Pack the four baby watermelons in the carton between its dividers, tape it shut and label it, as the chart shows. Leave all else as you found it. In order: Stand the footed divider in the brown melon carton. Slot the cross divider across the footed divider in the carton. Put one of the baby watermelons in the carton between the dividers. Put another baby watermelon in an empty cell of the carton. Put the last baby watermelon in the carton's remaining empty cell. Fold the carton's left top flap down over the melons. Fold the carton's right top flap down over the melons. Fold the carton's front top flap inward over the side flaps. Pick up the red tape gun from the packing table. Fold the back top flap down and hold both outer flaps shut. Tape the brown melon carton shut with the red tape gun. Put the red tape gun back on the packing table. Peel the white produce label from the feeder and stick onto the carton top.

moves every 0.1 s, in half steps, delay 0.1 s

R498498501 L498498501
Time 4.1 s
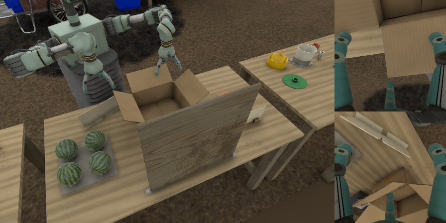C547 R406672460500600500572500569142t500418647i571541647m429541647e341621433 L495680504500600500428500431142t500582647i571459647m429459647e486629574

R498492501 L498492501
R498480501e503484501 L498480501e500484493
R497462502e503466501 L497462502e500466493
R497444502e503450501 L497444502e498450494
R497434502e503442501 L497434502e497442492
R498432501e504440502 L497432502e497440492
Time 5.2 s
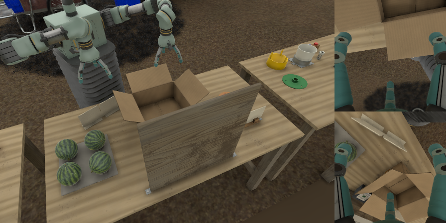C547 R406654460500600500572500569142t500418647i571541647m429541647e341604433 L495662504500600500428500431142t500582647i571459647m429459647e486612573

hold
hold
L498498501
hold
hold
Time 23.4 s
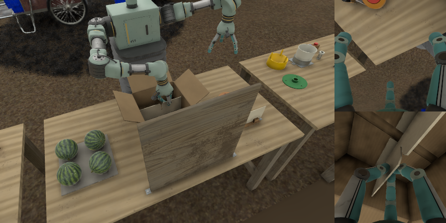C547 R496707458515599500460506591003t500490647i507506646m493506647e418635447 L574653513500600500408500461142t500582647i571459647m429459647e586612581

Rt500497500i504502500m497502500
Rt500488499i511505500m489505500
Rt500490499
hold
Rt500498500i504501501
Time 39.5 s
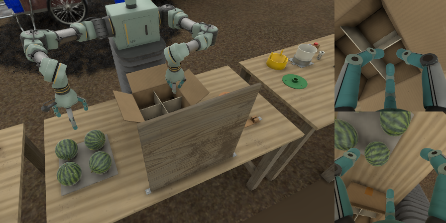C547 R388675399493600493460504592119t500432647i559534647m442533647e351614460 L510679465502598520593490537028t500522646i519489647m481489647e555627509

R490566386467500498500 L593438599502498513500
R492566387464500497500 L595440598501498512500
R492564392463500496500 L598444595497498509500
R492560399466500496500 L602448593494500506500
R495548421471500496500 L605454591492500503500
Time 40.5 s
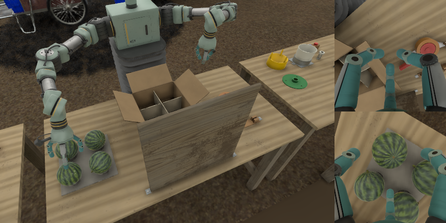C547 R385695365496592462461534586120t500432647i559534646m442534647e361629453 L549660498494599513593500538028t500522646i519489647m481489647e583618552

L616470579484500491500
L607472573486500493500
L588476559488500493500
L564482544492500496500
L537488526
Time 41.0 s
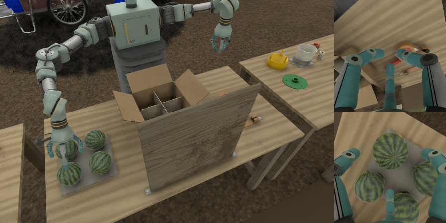C547 R385694365496592461461535585120t500432647i559534646m442534647e361630453 L572655512499600502593500538028t500522646i519489647m481489647e588617577

R499498503
L503496505499500498500
L499498503
hold
hold
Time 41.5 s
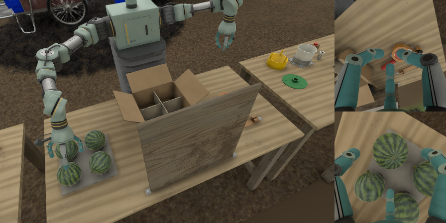C547 R385695365496592461461535585120t500432647i559534646m442534647e361630453 L576653515500600500593500538028t500522646i519489647m481489647e588618581

hold
L498498501
L497498499
hold
hold
R498496504
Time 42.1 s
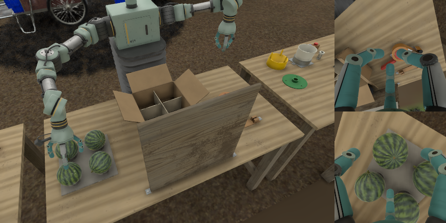C547 R385694365496592461461535585120t500432647i559534646m442534647e361630453 L576654515500600500593500538028t500522646i519489647m481489647e588618581

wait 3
R499504498
R498512497
R498526489
R497538485500502500500
R495550479
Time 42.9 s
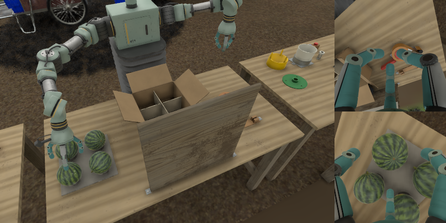C547 R385697364496592461461535585120t500432647i559534646m442534647e363632452 L576654515500600500593500538028t500522646i519489647m481489647e588618581

R494556477
R494558477
R495554479
R496544483
R496530491497502499500
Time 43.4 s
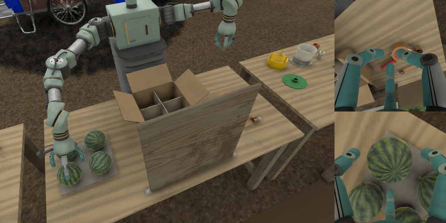C547 R384707359495592461462534586120t500432647i559534646m442534647e370639450 L576654515500600500593500538028t500522646i519489647m481489647e588618581

R498516497
R498506501
hold
R499496503500500500500t500505500i496498500m503499500
Rt500506500i495497500m504498500
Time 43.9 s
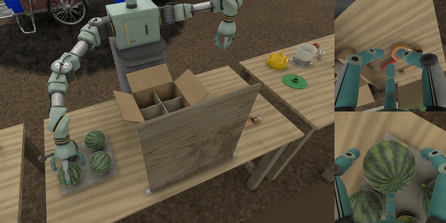C547 R384712357495592460463535586120t500432647i559534646m442534647e374642449 L576654515500600500593500538028t500522646i519489647m481489647e588618581

hold
Ri495497500m504498500
Ri495497500m504498500
Rt500501500i495497500m504498500
Rt500502500i495497500m504498500
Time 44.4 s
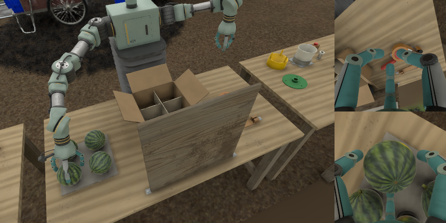C547 R384712357495592461463535586107t500438647i552530646m447531647e374642449 L576654515500600500593500538028t500522646i519489647m481489647e588618581

Rt500503500i495497500m504498500
Rt500504500i499500500m504497500
Rt500504500m504497500
Rt500500499i498499500m501499500
Rt500514499i480488498m518489498
Rt500528497i462478491m535479492
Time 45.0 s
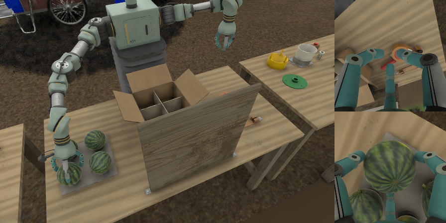C547 R384712357495592461463535586098t500442646i548528646m451528647e374642449 L576654515500600500593500538028t500522646i519489647m481489647e588618581

Rt500538493i452472483m547473484
hold
Ri454474483m546475484
hold
Rt500537493i454473483
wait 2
R499488506
R502474506
R508448512
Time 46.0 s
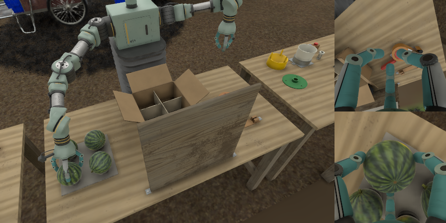C547 R384711357495592461463535586094t500443646i547527646m453527647e374642449 L576654515500600500593500538028t500522646i519489647m481489647e588618581

R516418520498504497500
R532396534497508495500
R549382547493514490500
R566382554491518487500
R578388561489524483500
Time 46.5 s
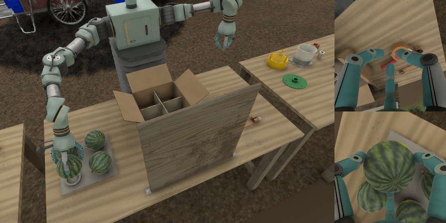C547 R388698361496591460466537587094t500444646i547527646m453528647e366632451 L576654515500600500593500538028t500522646i519489647m481489647e588618581

R586392563488526482500 L499498503
R590396565486528483500
R593400565487528485500
R596408568490528485500e521450498
R604418568495528489500e543446493
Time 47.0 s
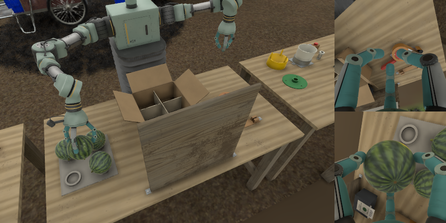C547 R407675374498588452489548587094t500444646i547527646m453528646e360619454 L576654515500600500593500538028t500522646i519489647m481489647e588618581

R609430569499526491500e563446486
R615442570507526496500
R620452571513524498500
R623462571519524499500
R626468572522522500500
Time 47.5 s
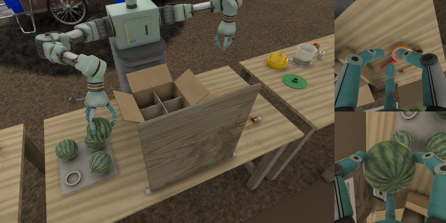C547 R427664385494588454506547588094t500444646i547527646m453528646e371610452 L576654515500600500593500538028t500522646i519489647m481489647e588618581

R627470574523522499500
R627472574523522499500
R625476575523522499500
R624482576522522497500
R620492578522522497500
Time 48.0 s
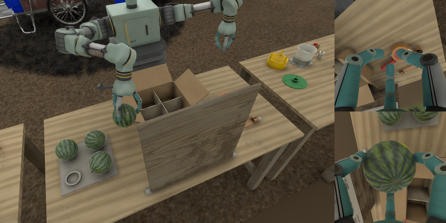C547 R455659401488595471522531593094t500444646i547527646m453528647e401603450 L576654515500600500593500538028t500522646i519489647m481489647e588618581

R615504581522522497500
R609516583523524494500
R604526586523524494500i454473482m546475484
R601536589520524494500
R599542593520524494500
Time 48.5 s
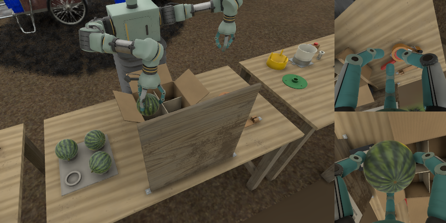C547 R476662416487598487536517592094t500444646i547527646m453528647e418605452 L576654515500600500593500538028t500522646i519489647m481489647e588618581

R599544593520526494500
R597546594522526493500
R593546591520524491500
R587544586518522490500
R570534571514518493500
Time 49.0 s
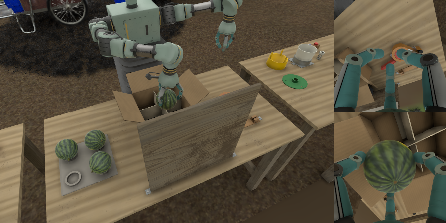C547 R499673436491600505553501585094t500444646i547527646m453528647e437616456 L576654515500600500593500538028t500522646i519489647m481489647e588618581

R550522553511514495500
R527510530
hold
hold
hold
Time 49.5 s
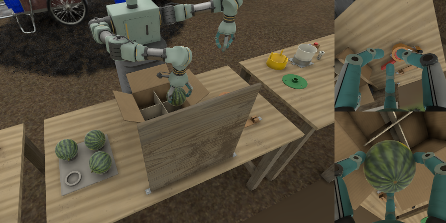C547 R508677444494599511559494580094t500444646i547527646m453528647e443619458 L576654515500600500593500538028t500522646i519489647m481489647e588618581

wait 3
R495494503
hold
R492494503
hold
hold
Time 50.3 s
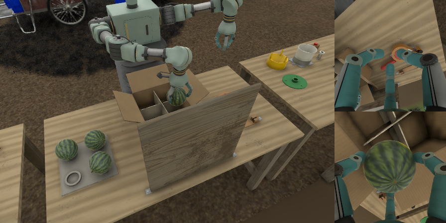C547 R508677444495599511559494580094t500444646i547527646m453528647e443619458 L576654515500600500593500538028t500522646i519489647m481489647e588618581

Rm547476484
hold
R497496502
R497504502
R498518504
R498542504
R499562503
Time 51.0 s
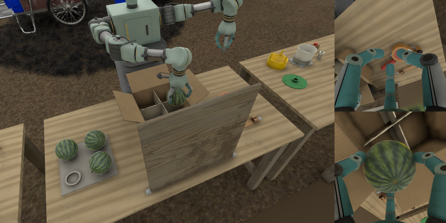C547 R508679444495599511559494580094t500444646i547527646m453528647e442620458 L576654515500600500593500538028t500522646i519489647m481489647e588618581

R499574503
R499576503
R497564502
R491548501
R484526498
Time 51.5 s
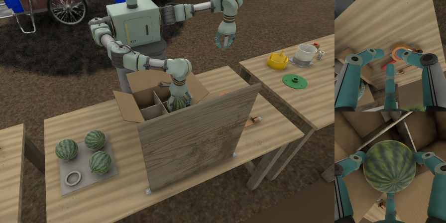C547 R508694444495599511559494580094t500444646i547527646m453528647e443631457 L576654515500600500593500538028t500522646i519489647m481489647e588618581

R478510496
R478500496
hold
R498498504
R510502508
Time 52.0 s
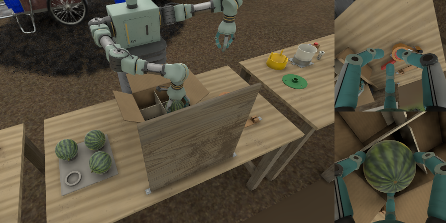C547 R505698443495599511559494580094t500444646i547527646m453528647e440632456 L576654515500600500593500538028t500522646i519489647m481489647e588618581

R516514509
R513526508
R506538506
R499544503
R497544502
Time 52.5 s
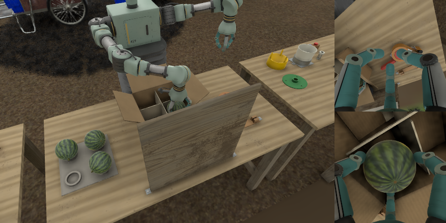C547 R508703444495599511559494580094t500444646i547527646m453528647e443636457 L576654515500600500593500538028t500522646i519489647m481489647e588618581

R495540503
R495530503
R495522503t500528496i463480490m536481491
Rt500510500i487493499m513493499
Rt500499500i501500500m499500500
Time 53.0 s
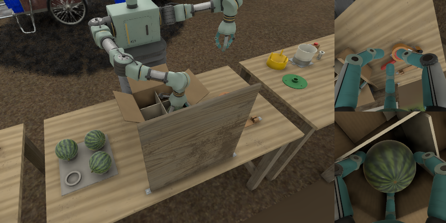C547 R508711444495599511559494580094t500444646i547527646m453528647e443641458 L576654515500600500593500538028t500522646i519489647m481489647e588618581

Rt500498500i502501500m498501500
Rt500498500i502501500m498501500
Rt500499500
R497498502
hold
Rm500501500
hold
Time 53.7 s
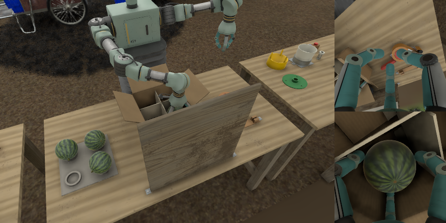C547 R508711444495599511559494580100t500440646i550529647m450529647e443641458 L576654515500600500593500538028t500522646i519489647m481489647e588618581

hold
R497484502
R497464502
R496430501
R492402498
R479388487499500498500t500501500
R465388473499498498500t500497500i504502500m496501500e474438486
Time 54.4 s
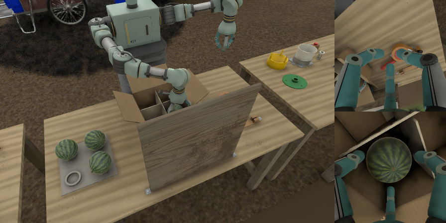C547 R508703444495599511559494580101t500440646i550529646m450530647e443636457 L576654515500600500593500538028t500522646i519489647m481489647e588618581

R444398453499498498500t500491500i509505500m491504500
R426410437499496498500m491504500
R410420421498496497500
R401426415498496497500
R397428412495494496500i501501500
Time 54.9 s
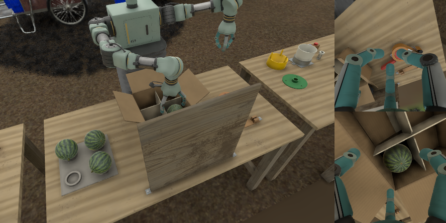C547 R495682433496599510558494582119t500432646i558533647m442534647e429621451 L576654515500600500593500538028t500522646i519489647m481489647e588618581

R397430412
R396436411496494498500
R395446412496494498500
R392462411494494499500
R390478413493494500500
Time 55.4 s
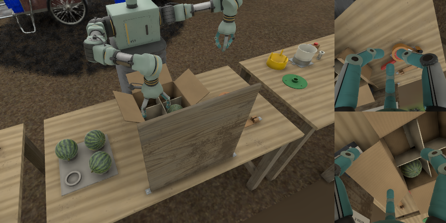C547 R477670416498600507555495584120t500432646i559534647m441534647e418614449 L576654515500600500593500538028t500522646i519489647m481489647e588618581

R386496413492494503500
R384512414491494504500
R382524415491494504500
R381536416491492504500
R381544421488492503500
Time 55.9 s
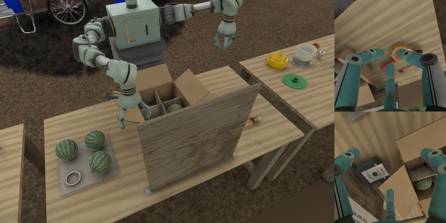C547 R455670398497600502551500586120t500432646i559534647m441534647e407614448 L576654515500600500593500538028t500522646i519489647m481489647e588618581

R382550425487492502500
R381558431484492498500
R381564435482490495500
R386572442481490493500
R394574451480490492500
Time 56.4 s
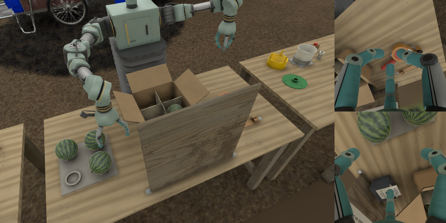C547 R432680382496600493546508589120t500432646i559534647m441534647e395621446 L576654515500600500593500538028t500522646i519489647m481489647e588618581

R414562462483492492500
R437546475486494493500
R462524487
hold
hold
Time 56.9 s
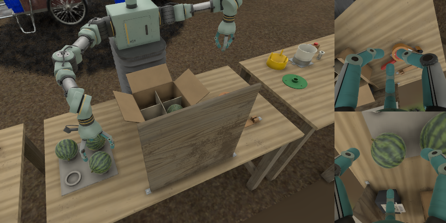C547 R416692374502598483542515590120t500432646i559534647m441534647e381629447 L576654515500600500593500538028t500522646i519489647m481489647e588618581

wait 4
R499498503
hold
hold
R501504502
R500514500
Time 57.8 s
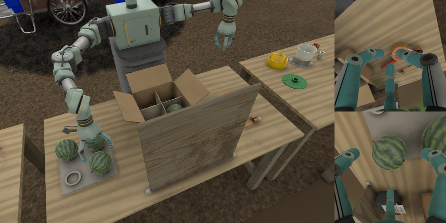C547 R415693374502598482541516590120t500432646i559534647m441534647e380629447 L576654515500600500593500538028t500522646i519489647m481489647e588618581

R499528498
R498542494
R499552491499500498500
R500560490
R499562491
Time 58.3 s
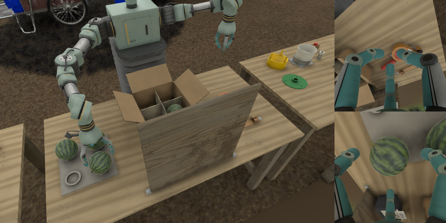C547 R415700372502598482541516590120t500432646i559534647m441534647e383633446 L576654515500600500593500538028t500522646i519489647m481489647e588618581

R499558491
R498546494
R498530497
R497516499
hold
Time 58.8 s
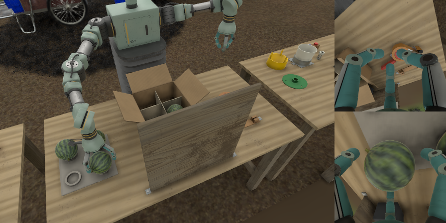C547 R415711370503598482541516590120t500432646i559534647m441534647e387640446 L576654515500600500593500538028t500522646i519489647m481489647e588618581

hold
Rt500505500i496498500m503498500
Rt500506500m504498500
Ri496497500m504498500
Ri496497500m504498500
Rt500501500i496497500m504498500
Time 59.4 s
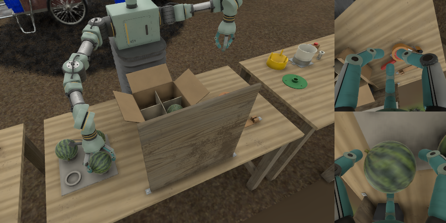C547 R415711370503598482542516590110t500437646i555531647m445532647e388641446 L576654515500600500593500538028t500522646i519489647m481489647e588618581

Rt500502500i495498500m504497500
Rt500503500i495498500m504497500
Rt500503500i495498500m504497500
Rt500503500i496497500m504498500
R498498504t500503500i500499500m500501500
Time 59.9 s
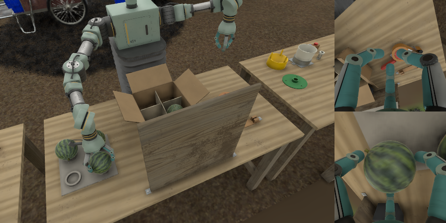C547 R416711370503598482541516590100t500441646i549529646m449529647e388641446 L576654515500600500593500538028t500522646i519489647m481489647e588618581

Rt500504500m499501500
Rt500504500
Rt500499500i498499500m501499500
Rt500513500i481489499m519489499
Rt500528497i463479492m537479493
Rt500539492i453473483m547473485
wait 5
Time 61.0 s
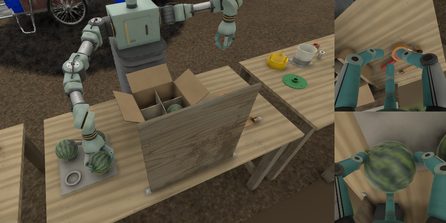C547 R415711370503598481542516590094t500445647i547527647m451528647e388641446 L576654515500600500593500538028t500522646i519489647m481489647e588618581

hold
R501490504
R499476506
R502448511
R507416517499498498500
R514390532496496498500
R521376549494492494500
R529376565490488492500
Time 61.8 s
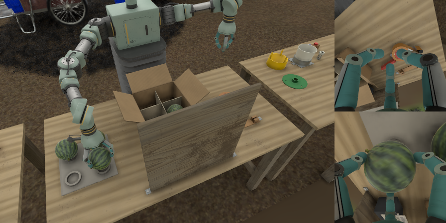C547 R417699372503598481540516590094t500446647i547527647m451528647e380632447 L576654515500600500593500538028t500522646i519489647m481489647e588618581

R535378577489486491500
R539384587487482487500
R541388593485480486500
R543390596484480484500
R544392598485480486500
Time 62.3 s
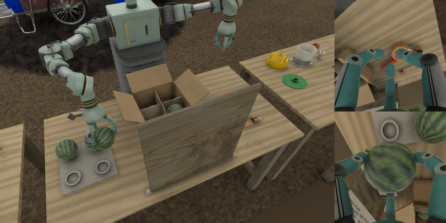C547 R424679386512596474533521592094t500446647i547527647m451528647e367622451 L576654515500600500593500538028t500522646i519489647m481489647e588618581

R547400598487478487500
R551412601489478488500
R557430602494478492500
R563448604498480497500
R570470607503480501500
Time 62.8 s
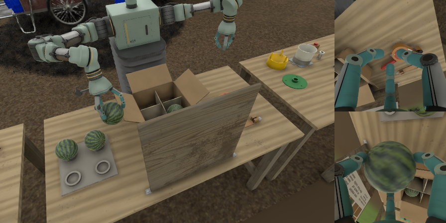C547 R436659407525592468520527594094t500446647i547527647m451528647e358615456 L576654515500600500593500538028t500522646i519489647m481489647e588618581

R578488612506480506500
R582502614509480510500
R586512616511480512500
R586516616510480515500
R587520615510480515500
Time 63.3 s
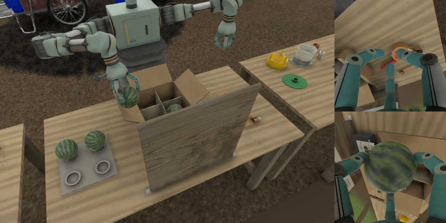C547 R450658426524594475507524597094t500446647i547527647m451528647e367612453 L576654515500600500593500538028t500522646i519489647m481489647e588618581

R587522615510478515500
R589526614508478516500
R589528611508476516500
R590532608507474517500
R591538605504472517500
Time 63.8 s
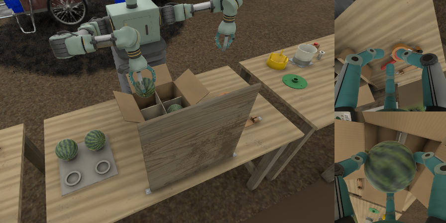C547 R468664449516597484490518598094t500446647i547527647m451528647e389609449 L576654515500600500593500538028t500522646i519489647m481489647e588618581

R591542603503470515500
R591544598500468514500
R585542590500470514500
R569534574500474510500t500536492i455472483m546474484
R549524554500482507500
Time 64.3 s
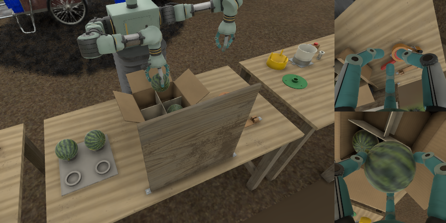C547 R487674469507599488469513594094t500446647i547527647m451528647e417610450 L576654515500600500593500538028t500522646i519489647m481489647e588618581

R526512531501488504500
R510502515
R500496507500498500500
hold
hold
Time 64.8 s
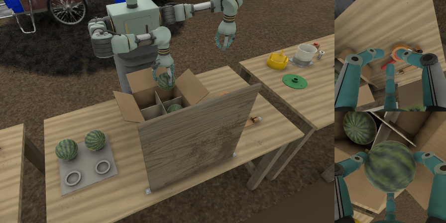C547 R494678476504599489460512591094t500446647i547527647m452529647e428612453 L576654515500600500593500538028t500522646i519489647m481489647e588618581

hold
R498504501
R497518502
R497542502
R497562502
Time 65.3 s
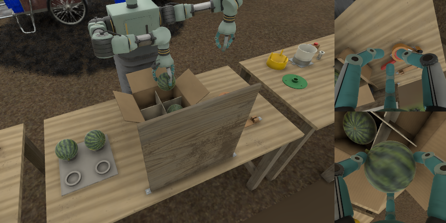C547 R494679476505599489460512591094t500446647i547527647m452529647e428613453 L576654515500600500593500538028t500522646i519489647m481489647e588618581

R497574502500498500500
R497576502
R496564501
R491548501
R486528497
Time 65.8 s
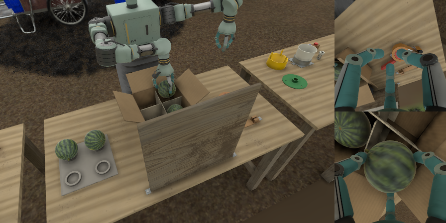C547 R494693476505599489460512591094t500445647i547526647m452529647e429622451 L576654515500600500593500538028t500522646i519489647m481489647e588618581

R479512495
R478502493
hold
R498498501
R511504509
